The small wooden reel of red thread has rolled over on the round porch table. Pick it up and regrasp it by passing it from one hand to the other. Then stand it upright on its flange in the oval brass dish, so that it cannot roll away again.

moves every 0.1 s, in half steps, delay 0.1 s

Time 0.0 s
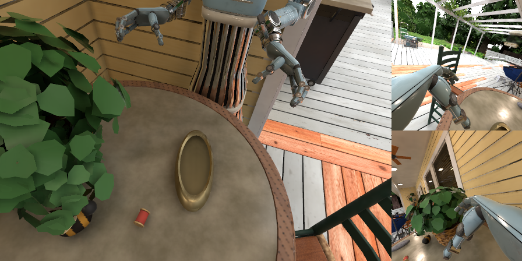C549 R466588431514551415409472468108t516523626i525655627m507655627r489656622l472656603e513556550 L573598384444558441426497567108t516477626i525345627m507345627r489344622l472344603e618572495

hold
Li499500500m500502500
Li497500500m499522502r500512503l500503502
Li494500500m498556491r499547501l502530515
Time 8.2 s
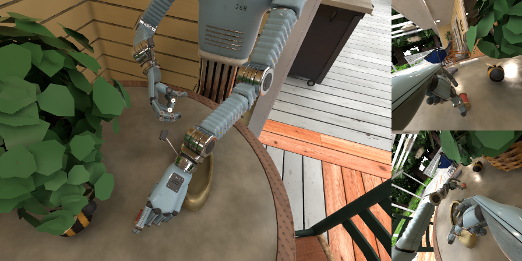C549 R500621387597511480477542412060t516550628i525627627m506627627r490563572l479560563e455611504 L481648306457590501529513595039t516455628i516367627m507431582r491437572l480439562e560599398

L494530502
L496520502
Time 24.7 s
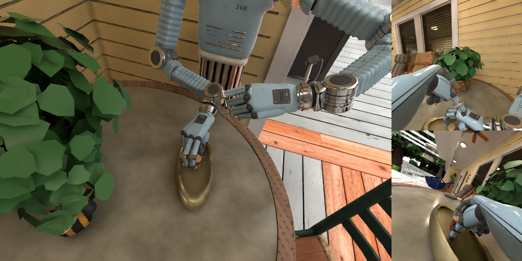C549 R517651353506591459449467420047t516558627i526622627m506621627r491563563l478561556e480620457 L536592363461575554591523533039t517455628i516367628m507431581r490437571l479439563e643557396

Rl501500505
Rr499501504
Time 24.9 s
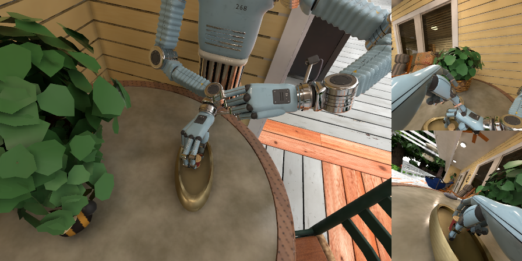C549 R517651353506591459449467420046t516558627i525621628m506621627r491562568l479561560e480620457 L536592363461575554591523533039t517455628i516367628m507431581r490437571l479439563e643557396

R500498500
R500496500r500500502
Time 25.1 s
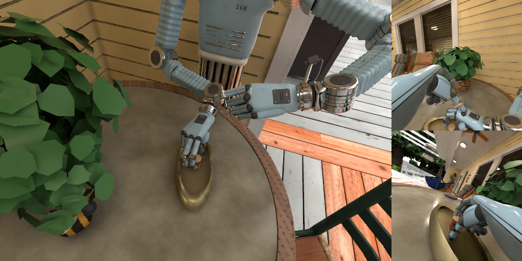C549 R517651353506591459449467420046t516558627i525621628m506621627r490563570l479561562e480620457 L536592363461575554591523533039t517455628i516367628m507431581r490437571l479439563e643557396

R500494500
R500486502
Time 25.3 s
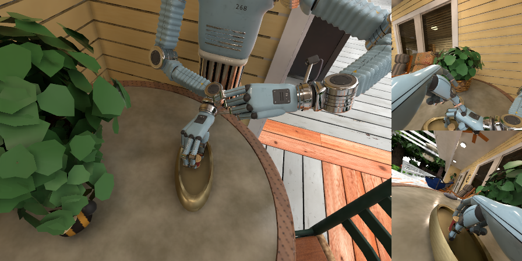C549 R517651353506591459449467420046t516558627i525621628m506621627r491563571l479561562e480620457 L536592363461575554591523533039t517455628i516367628m507431581r490437571l479439563e643557396

R498474502
R498458504
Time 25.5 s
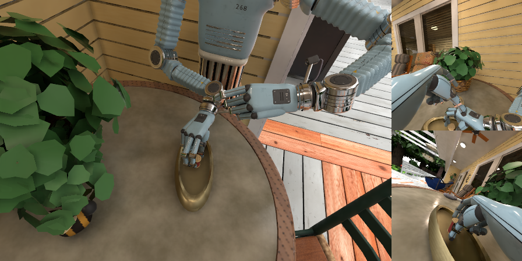C549 R517649354506591459449467420046t516558627i525621628m506621627r491563572l479561562e480620457 L536592363461575554591523533039t517455628i516367628m507431581r490437571l479439563e643557396

R500440508e490496493
R499426516e488496493
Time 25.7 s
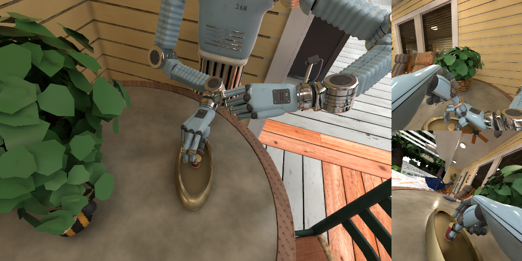C549 R517643354506591459449467420046t516558627i525621628m506621627r491563572l479561562e479620457 L536592363461574554591523533039t517455628i516367628m507431581r490437571l479439563e643557396

R497414524e490496495
R495418526e494496496
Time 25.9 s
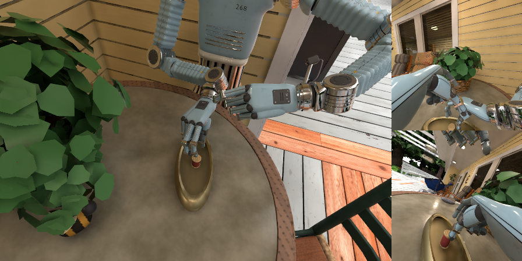C549 R517635356506591459449467420046t516558627i525621628m506621627r491563572l479561562e478620456 L536592363461574554591523533039t517455628i516367628m507431581r490437571l479439563e643557396

R497434520e498496492
R497458512e500498492
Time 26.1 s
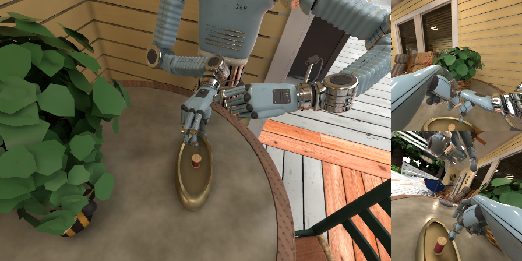C549 R516626359506591459449467420046t516558627i525621628m506621627r491563572l479561562e477619455 L536592363461574554591523533039t517455628i516367628m507431581r490437571l479439563e643557396

Re500500496
hold
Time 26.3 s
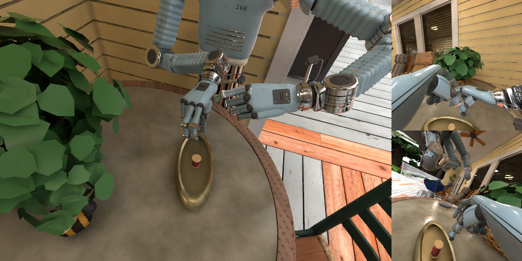C549 R516622360506591459449467420046t516558627i525621628m506621627r491563572l479561562e477619455 L536592363461574554591523533039t517455628i516367628m507431581r490437571l479439563e643557396

R502500500
hold
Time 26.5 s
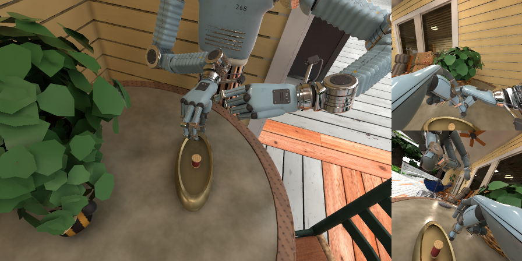C549 R516622360506591459449467420046t516558627i525621628m506621627r491563572l479561562e477619454 L536592363461574554591523533039t517455628i516367628m507431581r490437571l479439563e643557396

hold
hold
